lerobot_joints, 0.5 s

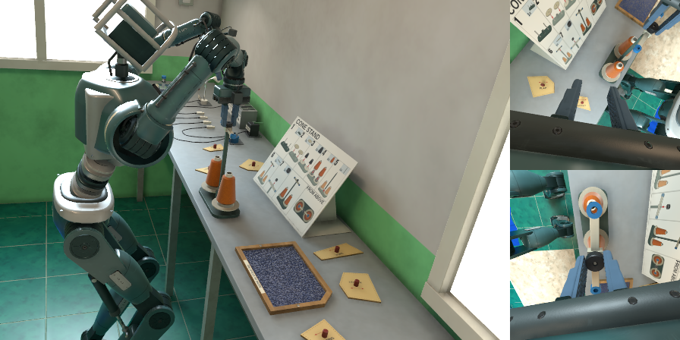R joints 149 14 -125 103 -35 72 143, 367 -40 305, 0 0 -100, 99 14 0, 25. L joints 116 61 -79 103 -55 86 -17, 419 192 393, 18 -54 -82, -94 -34 2, 38. Torso joints 361. Base. Camera -185 -1490 861, 38 82 -42, 92 -36 13
{"right_j1.pos": 149.0, "right_j2.pos": 14.3, "right_j3.pos": -124.8, "right_j4.pos": 103.5, "right_j5.pos": -34.8, "right_j6.pos": 71.8, "right_j7.pos": 142.7, "right_grip.pos": 22, "left_j1.pos": 115.6, "left_j2.pos": 60.7, "left_j3.pos": -78.6, "left_j4.pos": 103.4, "left_j5.pos": -55.4, "left_j6.pos": 86.2, "left_j7.pos": -17.3, "left_grip.pos": 35, "t1.pos": 360.6, "forward.pos": 0.0, "left.pos": 0.0, "turn_left.pos": 0.0}

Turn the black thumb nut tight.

{"right_j1.pos": 149.0, "right_j2.pos": 14.2, "right_j3.pos": -124.7, "right_j4.pos": 103.5, "right_j5.pos": -34.8, "right_j6.pos": 71.8, "right_j7.pos": 142.7, "right_grip.pos": 33, "left_j1.pos": 115.6, "left_j2.pos": 60.8, "left_j3.pos": -78.6, "left_j4.pos": 103.5, "left_j5.pos": -55.4, "left_j6.pos": 86.2, "left_j7.pos": -17.3, "left_grip.pos": 35, "t1.pos": 360.7, "forward.pos": -0.2, "left.pos": -0.1, "turn_left.pos": 0.0}
